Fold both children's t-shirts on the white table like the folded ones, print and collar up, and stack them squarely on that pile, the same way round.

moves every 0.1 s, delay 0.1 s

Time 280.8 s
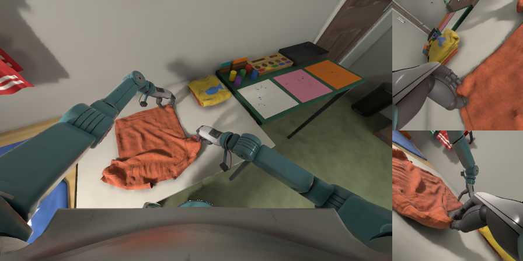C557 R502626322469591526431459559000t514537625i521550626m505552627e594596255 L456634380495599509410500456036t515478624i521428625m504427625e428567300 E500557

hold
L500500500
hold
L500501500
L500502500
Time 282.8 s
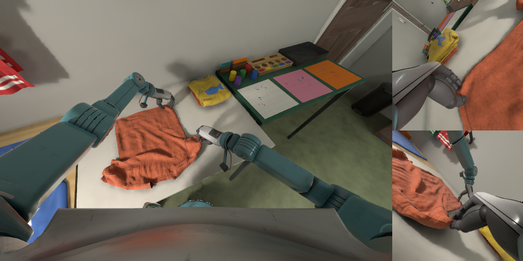C557 R502626322469591526431459559000t514537625i521550626m505552627e594596255 L455635380496599510410500456025t515473624i521432625m505434625e428567300 E500557

L497504498t500497500i500503500m500505500
L496504498t500497500i500503500m500505500
L496504497t500497501i500503501m500505500
L496504497t500497501i500503501m500505500
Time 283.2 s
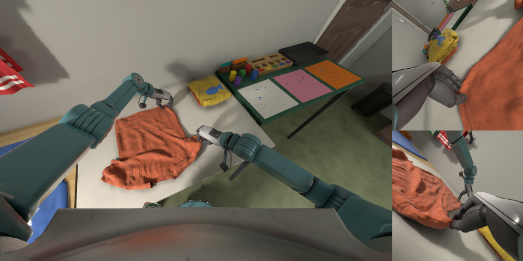C557 R502626322469591527431459559000t514537625i521550626m505552627e594596255 L454635380496599510410500456016t515469624i521436625m505440625e427568299 E500557

L496504497t500497500i501504500m500505500
L496504497t500495500i501506500m500505500
L496504498t500495500i500506500m500505500
L496504498i500505500m500505500
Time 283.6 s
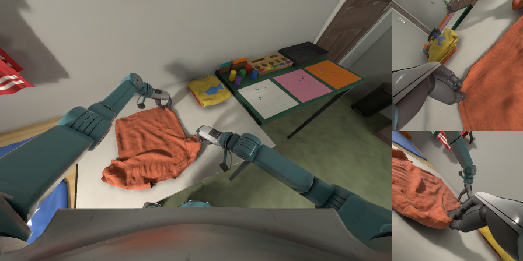C557 R502626322469591527431459559000t514537625i521550626m505552627e593596255 L453635379496599510410501456007t515465624i521440625m505446626e425569298 E500557

Lt500495500i500506500m500506500
Lt500494500i500506500m500506499
Lt500492499i500507499
Lt501496498i500508498m500503498
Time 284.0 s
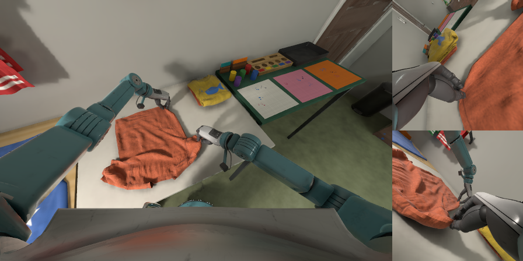C557 R502626322469591527431459559000t514537625i521550626m505552627e593596255 L453634379496599510410501456001t514463626i521445626m504449627e425569298 E500557

Lt501488496m500506497
Lt503476491i498515494m500510495
Lt504464484i497521490m501514493
Lt505461481i497523488m502515492
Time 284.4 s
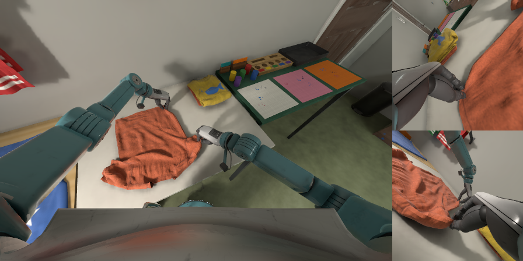C557 R502626322469591527431459559000t514537625i521550626m505552627e593596255 L453634379496599510410500456000t514463626i522448626m504450627e425569298 E500557

hold
Li497523488
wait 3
Re505495506
Re512487516
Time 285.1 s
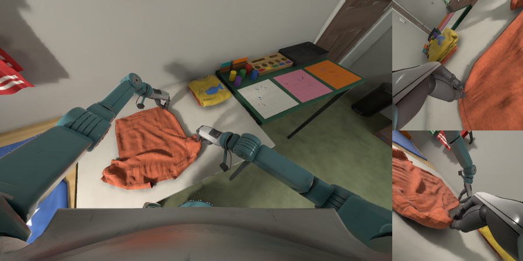C557 R502626322469591526431459559000t514537625i521550626m505552627e594596255 L453635379496599510410500456000t514462625i522449626m502451627e425569298 E500557

Re515481522
Re514479524
Re512479523
Re509479523
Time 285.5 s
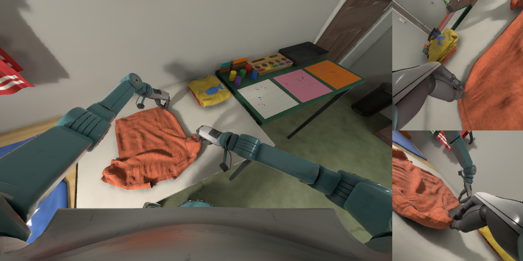C557 R502626322469591527431459559000t514537625i521550626m505552627e599589264 L453634379496599510410500456000t514462625i522449626m502451627e424569298 E500557

Re508478522
Re505479521
R499494500499501500500 L499502498
R497487499498503499500e500492510 L498499498
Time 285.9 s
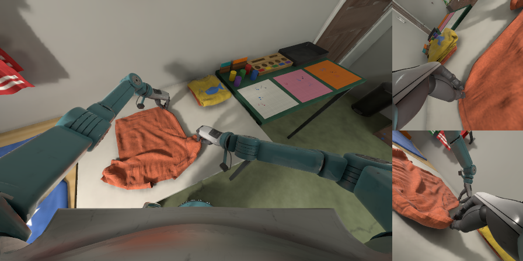C557 R502625322469591527431459559000t514537625i521550626m505552627e602580273 L453635379496599510410500456000t514462625i522449626m502451627e425569298 E500557

R494484498498504499500e497496509 L498497499
R492484497498504499500 L498495499
R490485495498504499500 L499494499
R487485495499504499500 L498494499
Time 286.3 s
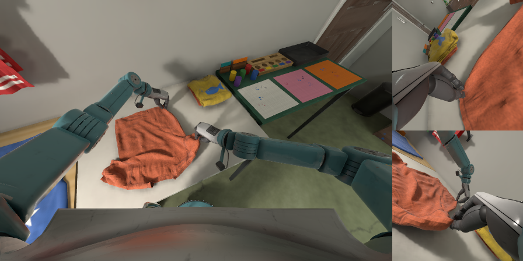C557 R499619321472592526434462564000t514537625i521550626m505552627e601578276 L452633378495599509410500456000t514461625i522449626m502451627e422570297 E500557

R484487494499504498500 L497495499
R483489493498505498500 L497495499
R480490491498505499500t506538481 L497495498
R479492490499504499500 L497495498
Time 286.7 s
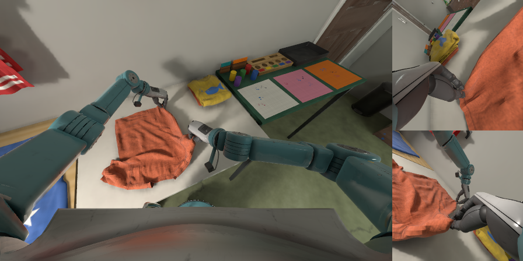C557 R493613318476594525437465570000t514537625i521550626m505552627e594581280 L451630378495599509410500456000t514461625i522449626m502451627e420570296 E500557

R477494490499504499500 L496496498
R476496490498504499500e470508508 L496497499
R475499490498504499500 L496497498
R474500489499504499500 L496497498
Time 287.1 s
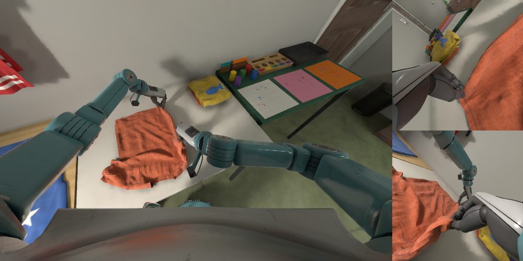C557 R483611314479595524441468574000t514537625i521550626m505552627e582585283 L449629377495599509410500456000t514461625i522449626m502451627e418571295 E500557

R474502488499504499500 L495499498
R474504489498504498500e467504504 L495499498
R474506489498504499500e468502504 L496500498
R475507490499504499500e469504499 L496500498
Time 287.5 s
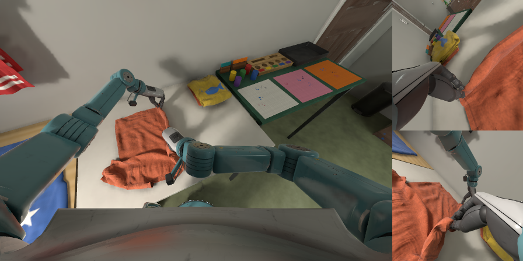C557 R472612309482596523445470578000t514537625i521550626m505552627e568589284 L447628376495599509410500456000t514461625i522449626m502451627e416571295 E500557

R477510490499504499500e470507494 L496501498
R477511490498504499500e472506493 L496501499
R479512491498504499500 L497503499
R481513492498504499500 L497503499
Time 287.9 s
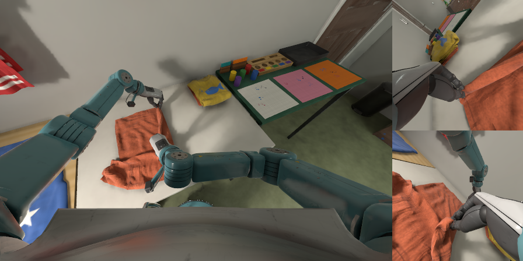C557 R462617305485596522450473582000t514537625i521550626m505552627e555591282 L446629375495599509410500456000t514461625i522449626m502451627e414572294 E500557

R488510494499503499500 L498502499
hold
hold
hold
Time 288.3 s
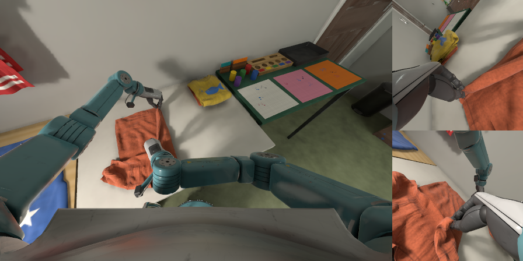C557 R458620303487597522452475584000t514537625i521550626m505552627e548593279 L445629375495599509410500456000t514461625i522449626m502451627e414572293 E500557

hold
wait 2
L501500499
hold
hold
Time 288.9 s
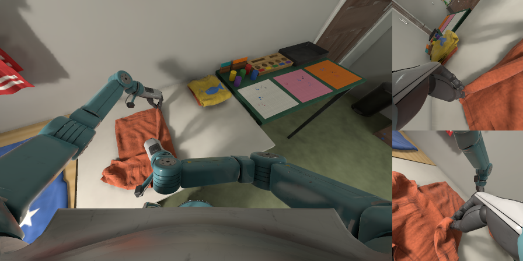C557 R458620303487597521452475584000t514537625i521550626m505552627e548593279 L445629375495599509410500456000t514461625i522449626m502451627e414572293 E500557

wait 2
R494507498499502500500 L499500501
R490514496499504499500 L498501501
R489517496498505499500 L498502501
R492518497498504499500 L499504500
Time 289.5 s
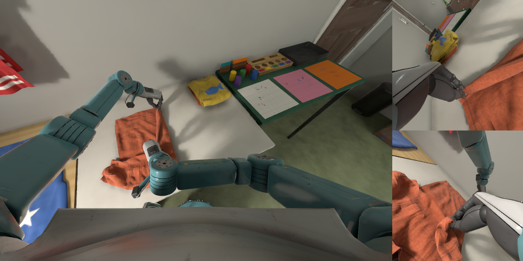C557 R456623302488597521454476586000t513537625i521550626m505552627e545593278 L445629375495599509410500456000t514461625i522449626m502451627e414572293 E500557

R495518498498504499500 L500505500
R498517499499504499500 L499506499
R499510500 L499504500
hold
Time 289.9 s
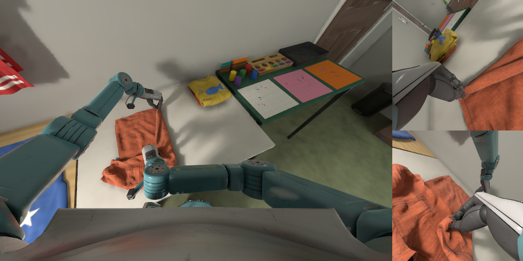C557 R453630301491598519459479589000t513537625i521550626m505552627e541595274 L445631375495599509410500456000t514461625i522449626m502451627e415572293 E500557

R500500500
hold
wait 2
Rt505534484i498480490m500489493 L500500498t505467484i497519490m503510493
R499500500t503514493i499497497m500502497 L499500497500499501500t503487494i499502497m501496498
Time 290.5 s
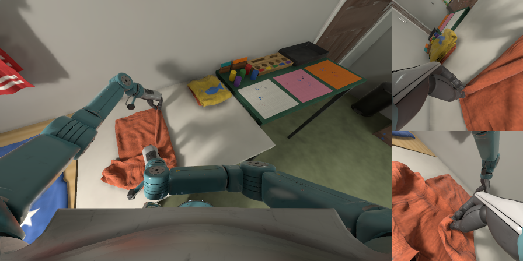C557 R453631301491598519460479589000t513537625i521550626m505552627e541595273 L445632375495599509410500456000t514461625i522449626m502451627e415572294 E500557

R498500500t502490499i500517500m500515499 L498500497500499502500t501511499i499484500m500479501
R498499499t502480500i500522500m500520500e497497503 L498500499499500502500t500521500i499479500m499479499
R498499499t502477500i500523499m500519500 L498499499499500502500t500524500i499478500m500481499
R498499499t500486500i500513500m500511500 L497499499499500502500t500515500i500487500
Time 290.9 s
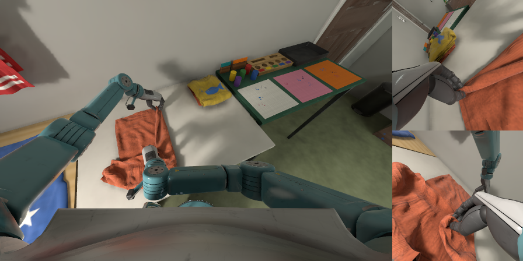C557 R453631301491598519460479589017t515532624i521562625m504564625e541595274 L444632374493599509411498455017t515468624i521437625m504434627e414573293 E500557

R497499499t500496500i500504500m500504500 L497499498499500502500t500505500i500496500m500497499
R497499499 L497499499499500502500t500499500
R497499499t500501500 L497499499499500502500t500499500
R497499499 L497499498t500499500i500501500
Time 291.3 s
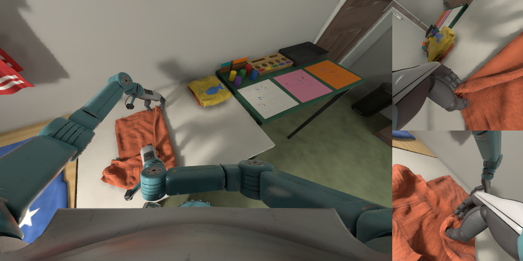C557 R452631300491598519460479589041t515519625i521575625m504575625e539594274 L443631373490599507411495455042t515482624i521425625m504425625e413573293 E500557

R496498499 L497499498499500502500
R495498499 L497499498499499502500
R495497499 L497498499499499502500
R496496499 L496499498
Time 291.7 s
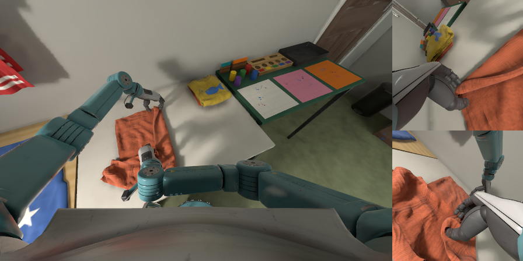C557 R450630300491598519460479589040t515519624i521574625m504575625e538594273 L441631373488599506411492455040t515481624i521426625m504426625e412572293 E500557

R496495499 L495499498
R495495499 L492500496
R495493500 L489500495
R496491501 L486500494
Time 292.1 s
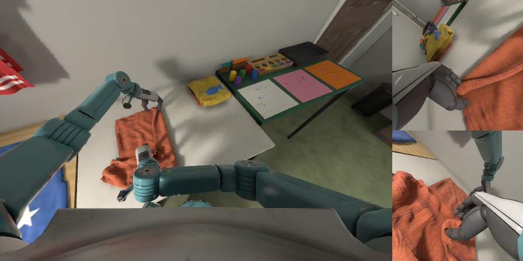C557 R448628299491598519460479589040t515519624i521574625m504575625e535593273 L439631371486599505411490455040t515481624i521426625m504426625e410573291 E500557

R496490501 L486500494
R496489501 L485501493
R497488502 L484500493
R498487502 L483500493
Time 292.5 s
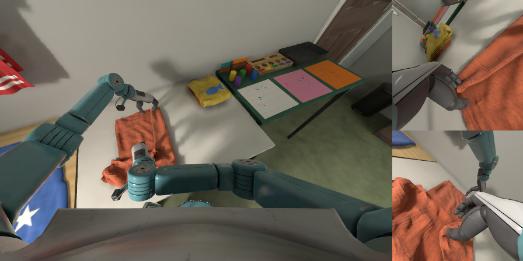C557 R446624300491598519460479589040t515519624i521574625m504575625e533592274 L433631369487599505411490455040t515481624i521426625m504426625e406573288 E500557

R498488503 L485500493
R499489503 L485500493
R499490502e497493508 L485499493
R499491502e497491511 L486496494
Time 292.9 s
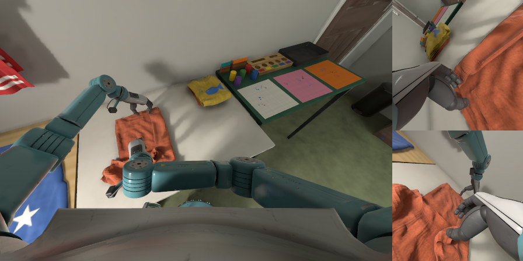C557 R445619301491598519460479589040t515519624i521574625m504575625e532591275 L426630366487599505411490455040t515481624i521426625m504426625e401574285 E500557

R499493502e498492509 L489492495
R499495501e498493507 L492488496
R500496500 L494486497
R500497500 L495486498
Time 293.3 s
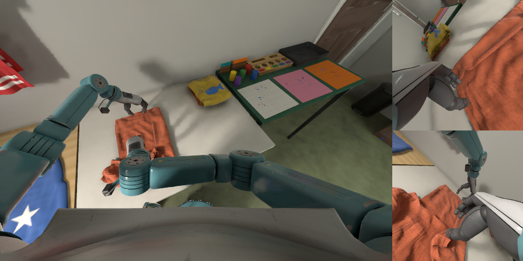C557 R445615302491598519460479589040t515519624i521574625m504575625e531587279 L421627363487599505411490455040t515481624i521426625m504426625e397573283 E500557

R500499501 L497491499
hold
hold
hold
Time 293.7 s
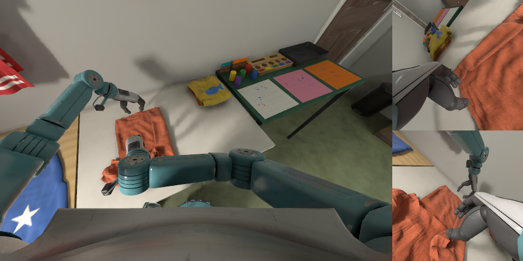C557 R445615302491598519460479589040t515519624i521574625m504575625e531587279 L419624363487599505411490455040t515481624i521426625m504426625e395572282 E500557

Re500497504
Re500492509
Re500488513
R503500500499500499500t500504500i500495500m500495500e502489512 L499499500
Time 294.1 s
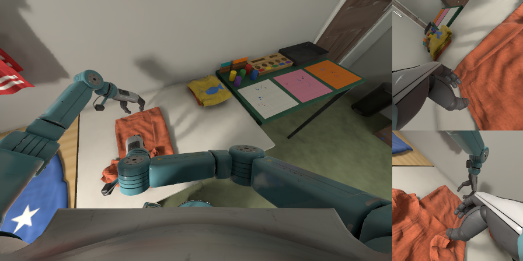C557 R445615302491598519460479589040t515519624i521574625m504575625e531586281 L420624363487599505411490455040t515481624i521426625m504426625e395572282 E500557

R509500501498499499500t500505500e508495509 L497497498500499500500
R513501503498499499500i500495500m500495500e513500507 L495494497500497500500
R516503503497498499500t500504500i500495500m500495500 L494493496500497499500
R517504503497498498500t500504500i500496500m500495500 L492493496500497499500
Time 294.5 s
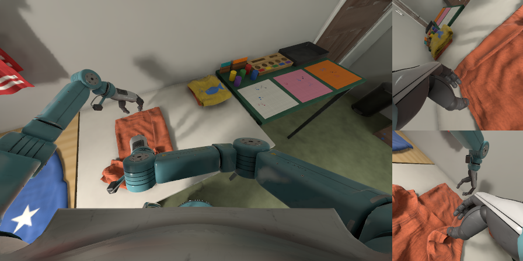C557 R449615303492598517459481589031t515524624i521569625m504569625e534583285 L418622362487599505413491452040t515481624i521426625m504426625e393572281 E500557

R517505504497498498500 L492493495500496499500
R517506504497498498500i500498500m500499500 L492494494499496499500
R517508503496498498500t500508498i500494498m500497499 L490494494499496499500
R517511504496498498500t499500500i500499500m500499500 L490495493500495499500
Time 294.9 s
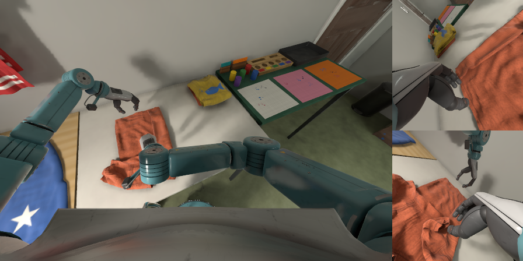C557 R456617304494599512455487588023t516527624i521565625m504565625e542584287 L415619360488599504415492448040t515481624i521426625m504426625e390571278 E500557

R517514504495498498500t499500500i500501500m500501500 L489496491500494499500
R516518504495498498500t500498501m500501500 L489496490500494499500
R510521502496498498500m500501500e511501500 L488495488500494498500
R503520501497499498500 L486495485500493498500
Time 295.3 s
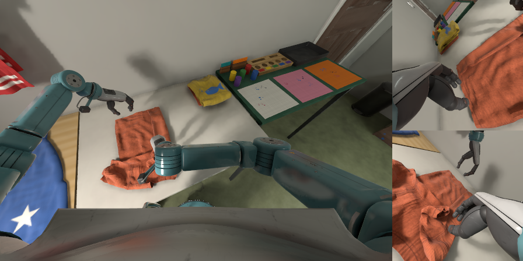C557 R463624305497600505452494588022t515528624i521565625m504565625e549586287 L410617356489599503420493441040t515481624i521426625m504426625e385571273 E500557

R496516498 L485495481500492498500e481493477
R488511496 L486495479500492498500
R478505494 L487496479499492498500
R471501492 L488497479499492498500
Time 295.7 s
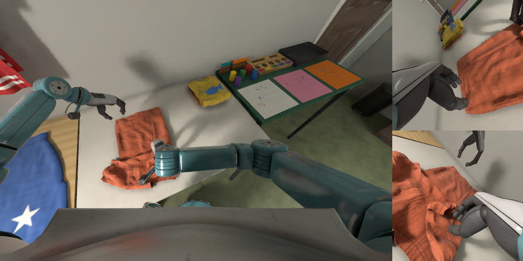C557 R460631304498600503452497587022t515529624i521565625m504565625e548587286 L404615348492600502427495432040t515481624i521426625m504426625e378568264 E500557

R470500492 L488497478500492498500
R471500492 L489496476500492498500
R472500492 L490496475500492498500
R474499492e474492496 L491497474500493499500
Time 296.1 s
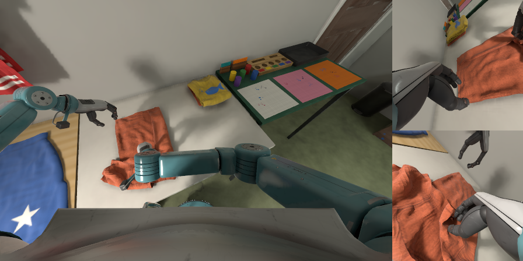C557 R448631301499600503452497587022t515529624i521565625m504565625e536586283 L399613338494600501436497423040t515481624i521426625m504426625e371564252 E500557

R476498493e476487501 L491497473500493498500
R479494495500498500500e480485503 L492497473499493498500
R485487498500494500500e489487505 L493497474499494498500
R490482502500492500500e497489508 L495498476500495499500
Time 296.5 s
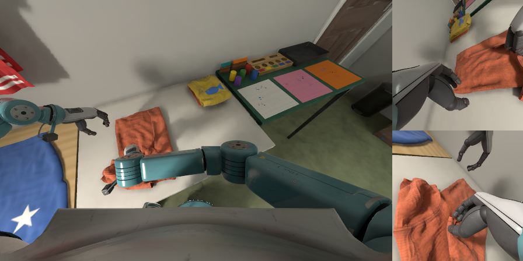C557 R438629298499600503450497586022t515529624i521565625m504565625e525581282 L396612326496600500445498417040t515481624i521426625m504426625e364550241 E500557

R494479505500491501500e501489511 L497498480500495499500
R496480507500490501500e503490511 L497499484500496499500
R497484508500490500500 L497499486500497499500
R497487509500491500500 L497499487500498499500
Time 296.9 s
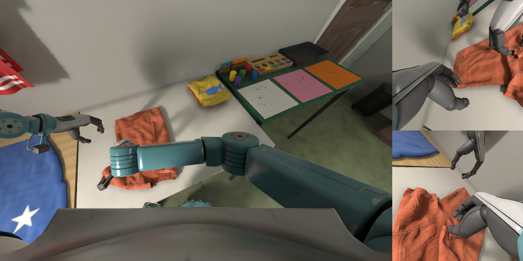C557 R435621300498600503438497579022t515529624i521565625m504565625e525577286 L394611318498600500450499413040t515481624i521426625m504426625e362525241 E500557

R498488510500491500500e504487513 L498499489
R499490511500491500500e505486513 L498499490499498500500
R500491512499492500500 L498499491499498500500
R501492513499492500500 L498499492500498500500
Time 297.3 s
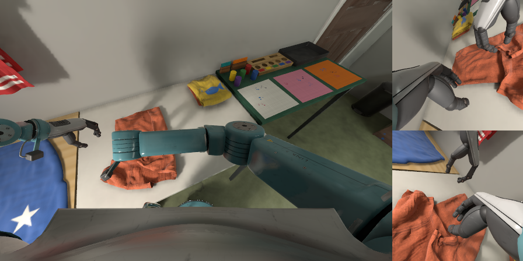C557 R434616304498600503428497569022t515529624i521565625m504565625e527572291 L393611313498600500453499412040t515481624i521426625m504426625e364517241 E500557

R501493513500492500500 L499499493
R502495513500493500500 L499500494500499499500
R502496513500493500500 L499500495500499499500
R503496513500494500500 L500500496500499500500
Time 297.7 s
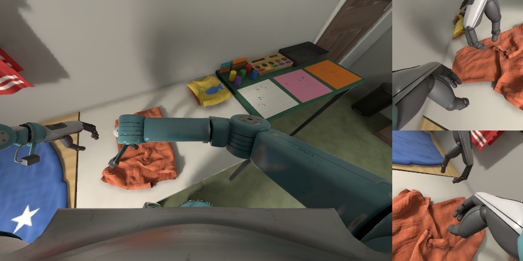C557 R435613310498600502421497561022t515529624i521565625m504565625e529569294 L393610310499600500454500411040t515481624i521426625m504426625e365513240 E500557

R503497513500494500500e505491507 L500499497500499500500
R503498513500494500500e505489508 L500500498499499500500
R503499513500495500500e505489508 L500500499
R503500511500496500500e504491506 L500500500500499500500
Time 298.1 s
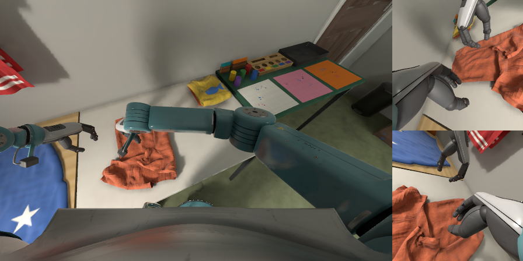C557 R436612316498600501416497554022t515529624i521565625m504565625e531565297 L393610309499600499456499410040t515481624i521426625m504426625e365511240 E500557

R502500506
hold
hold
hold
R502500501 L502500502 B500500502
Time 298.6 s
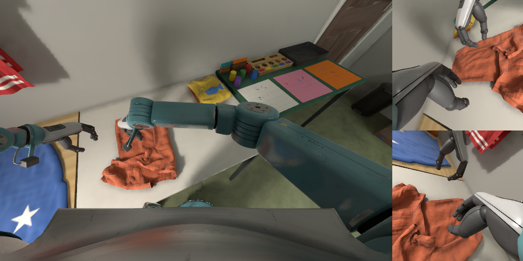C557 R437612318498600501414497551022t515529624i521565625m504565625e532563298 L393610309499600500456499410040t515481624i521426625m504426625e366510241 E500557

R506500502500501500500 L505500505500501500500 B500500507
R509500505500503500500 L509500509500503500500 B500500512
R511500506500504500500 L511500511500504500500 B500501515
R512500506500503500500 L511500511500503500500 B500501517
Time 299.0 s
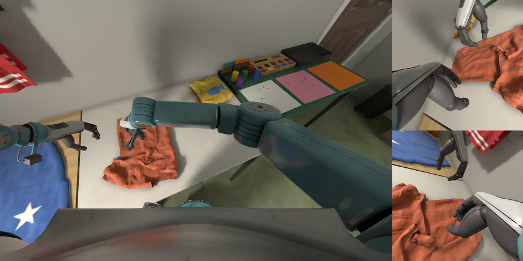C557 R439612319498600501415497553022t515529624i521565625m504565625e534563299 L395610311499600500455499411040t515481624i521426625m504426625e366511243 E500557

R512500506500503500500 L511500510500503500500 B500500516
R510500505500503500500 L510500509500503500500 B501500513
R507500503 L507500506e497512499 B501500509
R503501501
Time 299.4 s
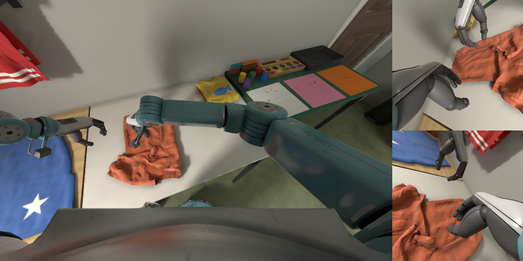C557 R444612321497600502418497557022t515529624i521565625m504565625e538564300 L399610315499600499451499413040t515481624i521426625m504426625e365516245 E500557

R501500500
hold
hold
hold
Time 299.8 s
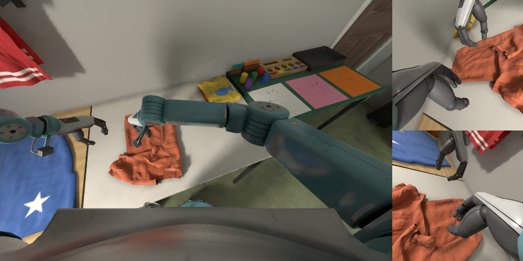C557 R445612322497600502418497557022t515529624i521565625m504565625e539564300 L400610316499600500450499413040t515481624i521426625m504426625e364518245 E500557

hold
Le497511493
Le495519487
Le495521486
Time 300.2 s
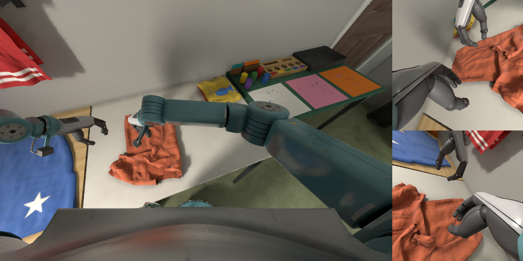C557 R445612322498600502418497557022t515529624i521565625m504565625e539564300 L400610316499600500450499413040t515481624i521426625m504426625e364519243 E500557

Le497518490
Le498514492
Le499512493
hold
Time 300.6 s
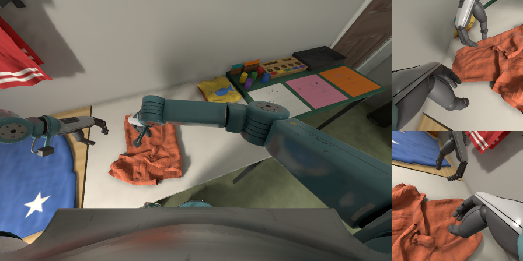C557 R445612322498600502418497557022t515529624i521565625m504565625e539564300 L400610316499600500450499413040t515481624i521426625m504426625e362527239 E500557

Re501500500 Le499507496
hold
Le499507497
hold
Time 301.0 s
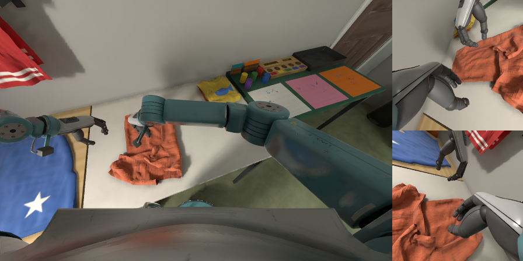C557 R445612322497600502418497557022t515529624i521565625m504565625e539564300 L400610316499600500450499413040t515481624i521426625m504426625e362530237 E500557

hold
Re501500500 Le500504498
hold
hold
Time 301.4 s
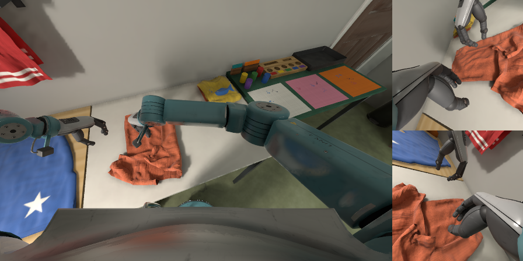C557 R445612322498600502418497557022t515529624i521565625m504565625e539564300 L400610316499600500450499413040t515481624i521426625m504426625e362532236 E500557

Re499500500 Le500504498
hold
hold
Re499500500 Le500504498
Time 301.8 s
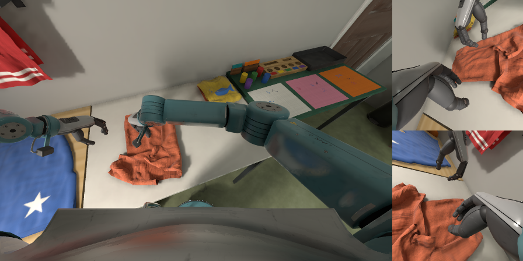C557 R445612322498600502418497557022t515529624i521565625m504565625e539564300 L400610316499600500450499413040t515481624i521426625m504426625e362533235 E500557

hold
hold
hold
Re500500500 Le500505498
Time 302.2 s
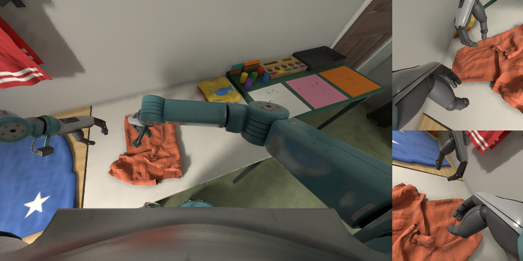C557 R445612322498600502418497557022t515529624i521565625m504565625e539564300 L400610316499600500450499413040t515481624i521426625m504426625e362534235 E500557

hold
hold
Re500500500 Le500505498
hold
